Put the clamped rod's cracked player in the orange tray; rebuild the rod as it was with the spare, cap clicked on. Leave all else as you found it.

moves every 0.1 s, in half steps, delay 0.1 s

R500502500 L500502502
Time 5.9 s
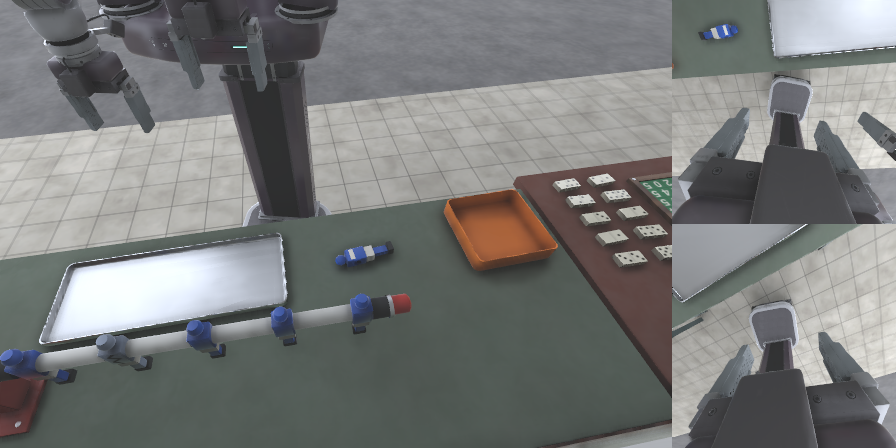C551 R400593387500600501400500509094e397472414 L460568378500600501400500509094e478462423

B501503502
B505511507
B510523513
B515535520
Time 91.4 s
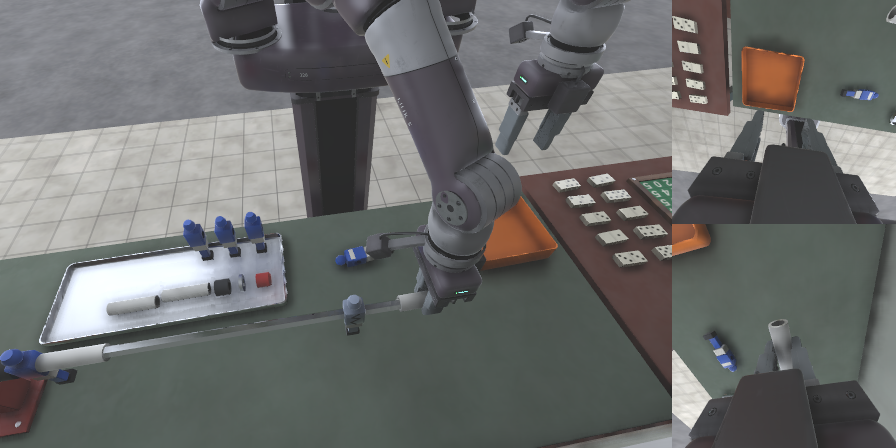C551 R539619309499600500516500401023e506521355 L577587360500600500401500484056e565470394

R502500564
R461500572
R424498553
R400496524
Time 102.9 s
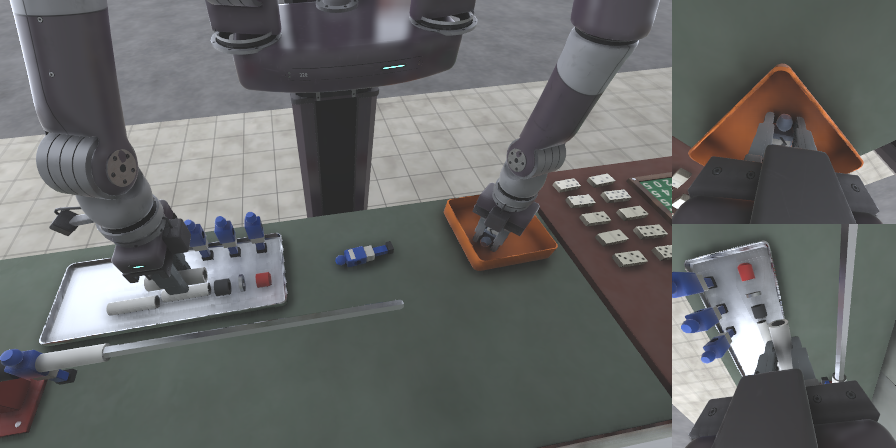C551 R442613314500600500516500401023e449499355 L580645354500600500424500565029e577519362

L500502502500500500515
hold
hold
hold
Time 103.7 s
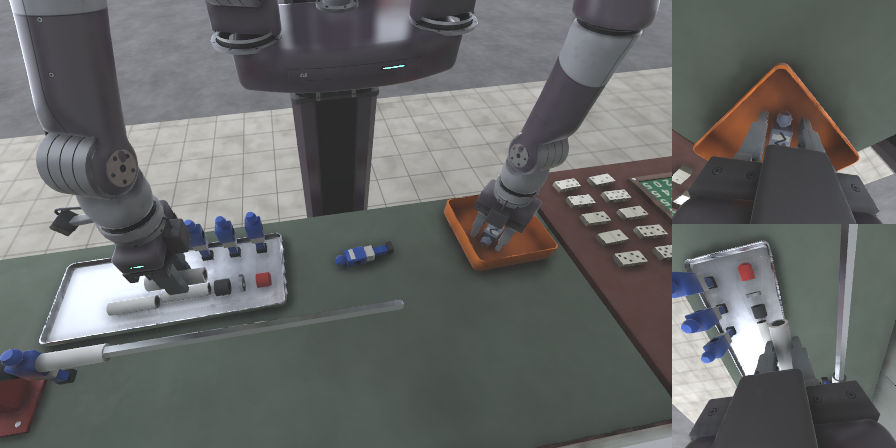C551 R442613314500600500516500401023e449499355 L580640354500600500424500565044e576514364

Re500498502 L472420498500504500510e468426526
L442438494500512500500
L414466490500518500500
L399488487502522500500
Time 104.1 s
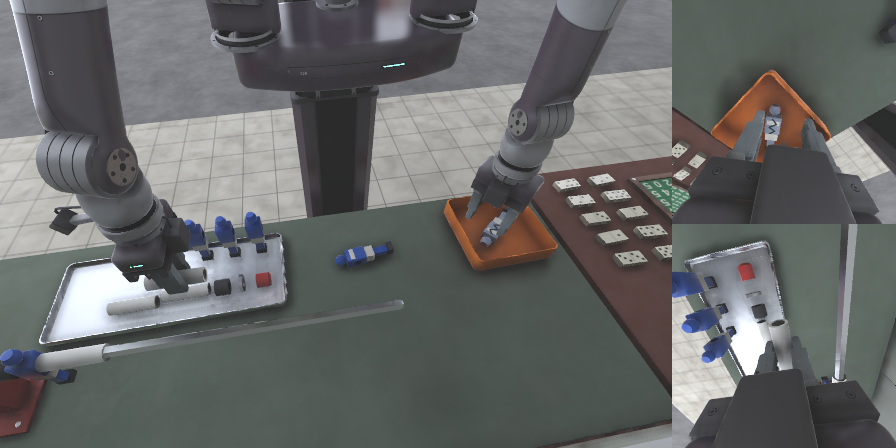C551 R442613314500600500516500401023e449499355 L570627353500600499429501570054e566501367

L391500487502524502500
L387502489500522502500
L385504488500522502500
L385502486500522502500
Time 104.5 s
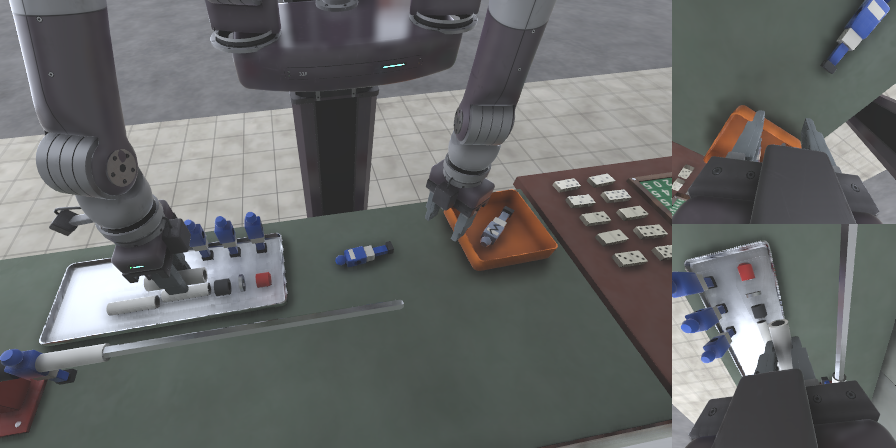C551 R442613314500600500516500401023e449499355 L551626350501600500439500580054e553501366

L387502487500524502500
L387504489500524502500
L387504489500522502500
L387502489500522502500
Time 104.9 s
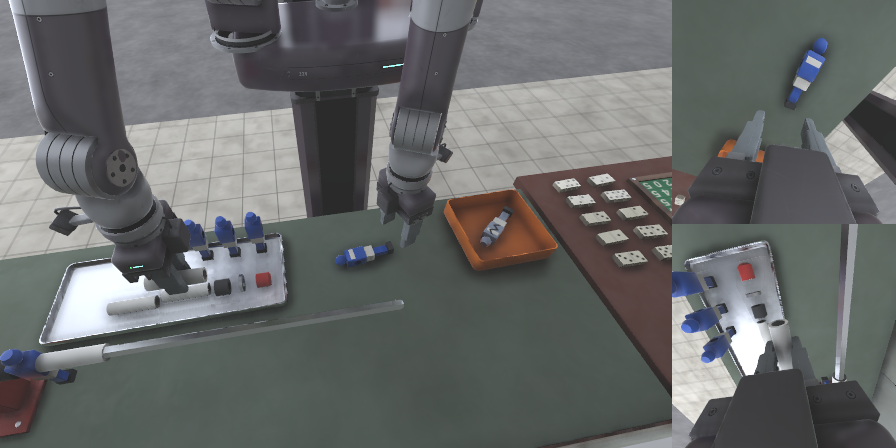C551 R441613314500600500516500401023e449499355 L525627347501600500455500589054e532504368

L392512489500524502500
L404530492500524502500
L430542493500522502500
L462544498500516502500
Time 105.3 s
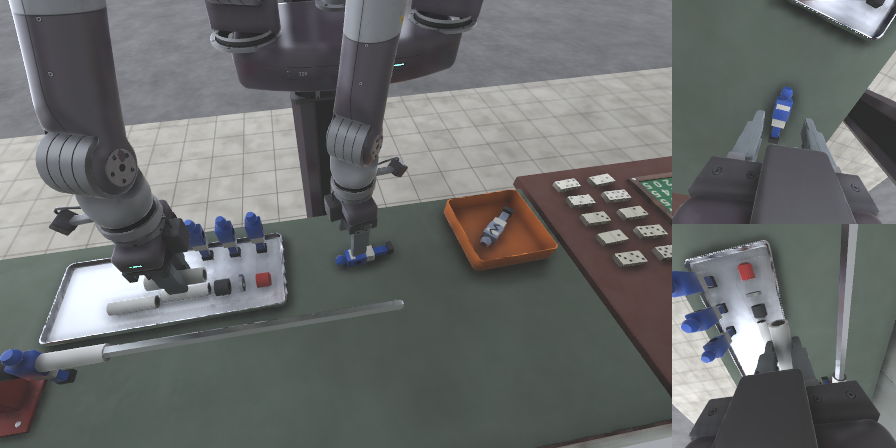C551 R441613314500600500516500401023e449499355 L506631344501600501470500595054e519510369

L486534499498510502500
L498518502
L500506502
hold
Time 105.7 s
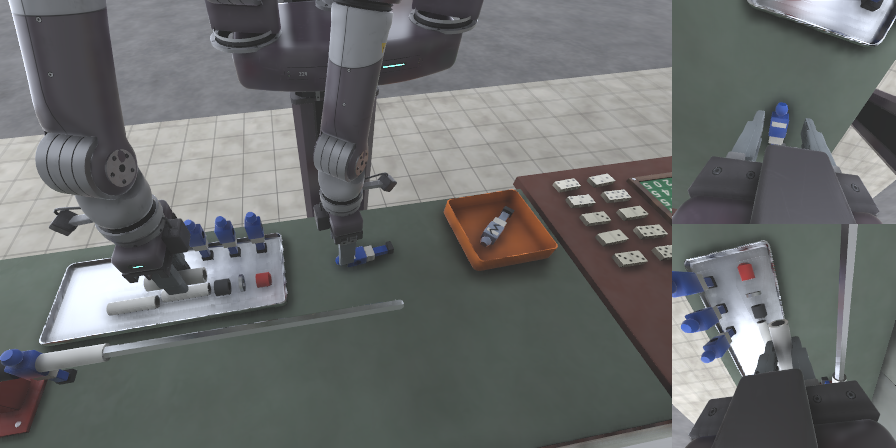C551 R441613314500600500516500401023e449499355 L504636344500600500474500597054e518514368

hold
hold
L504512500500500500492
L506524498
L506536496
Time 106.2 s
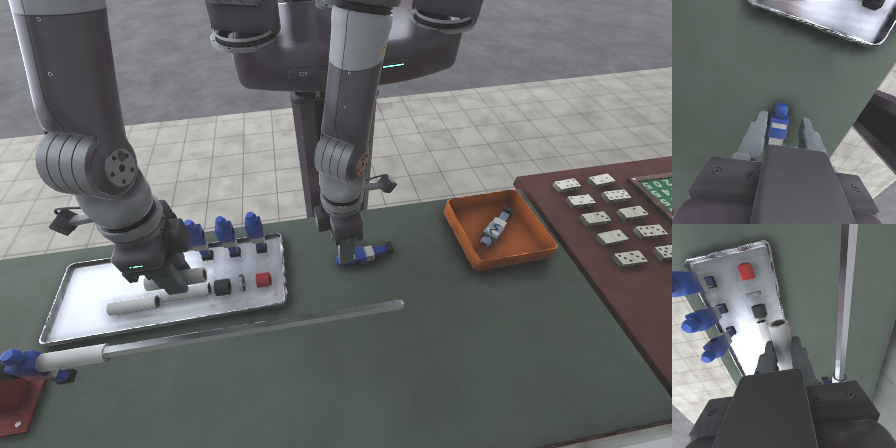C551 R441613314500600500516500401023e449499355 L505637344500600500474500597046e518515368

L504540496
L504538500500500502500
L502530502
L500518502
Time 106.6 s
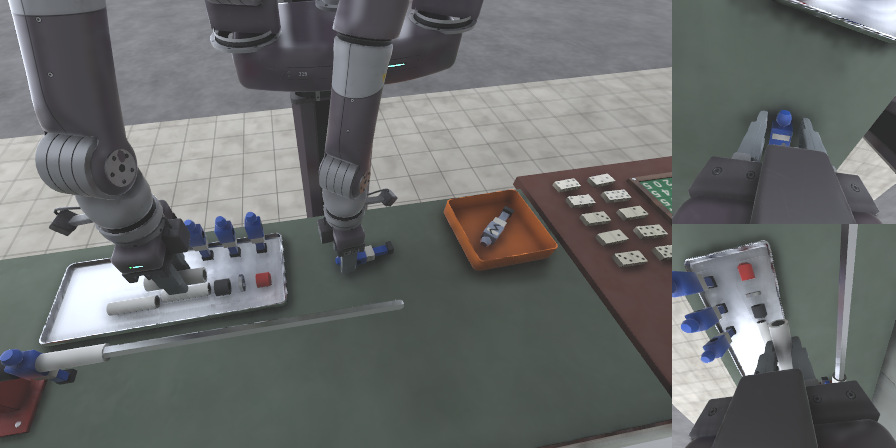C551 R441613314500600500516500401023e449499355 L506645343500600500474500597046e518522366

L500506502
hold
L502500502500500500476
hold
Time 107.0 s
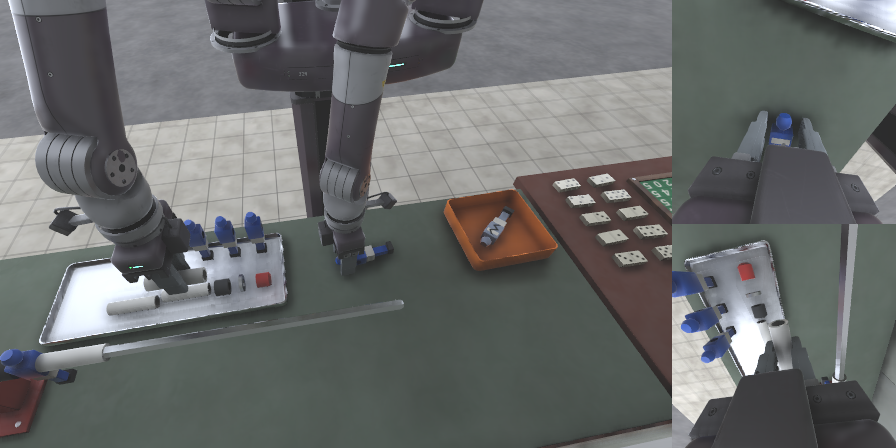C551 R441613314500600500516500401023e449499355 L505646343500600500474500597044e517524365

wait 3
L500502500500500500492
hold
hold
L502486502
L502466500498500500500
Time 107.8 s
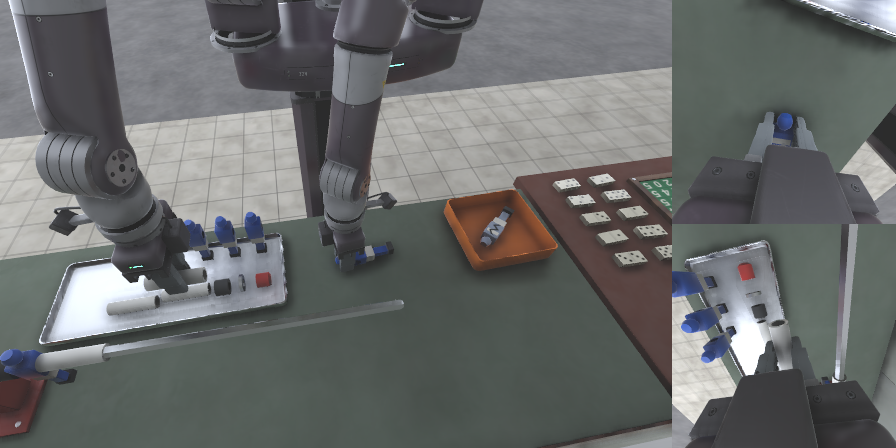C551 R441613314500600500516500401023e449499355 L505646343500600500474500597029e517524365

L510446495496496502500
L519434489490492505500
L525442482477480513500
L530458476467470520500
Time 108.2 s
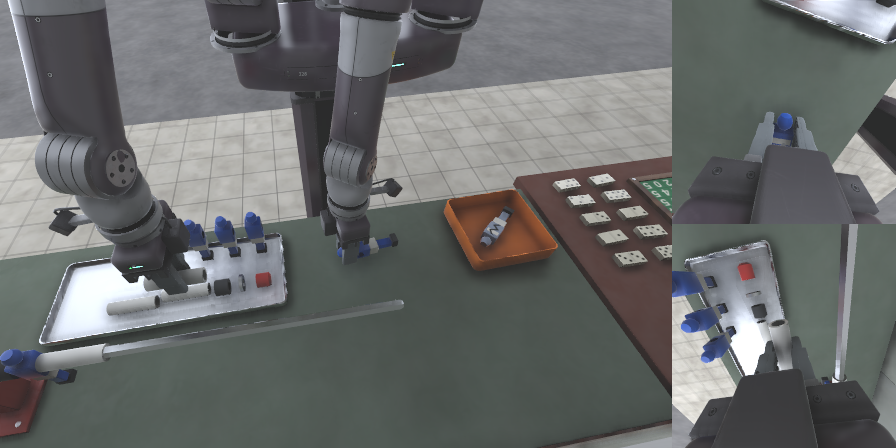C551 R441613314500600500516500401023e449499355 L508634341497600494470505595029e522511368

L534470472462466524500
L538470468460464525500
Re500500502 L542472465460462527500e534490498
L542472467460464525500
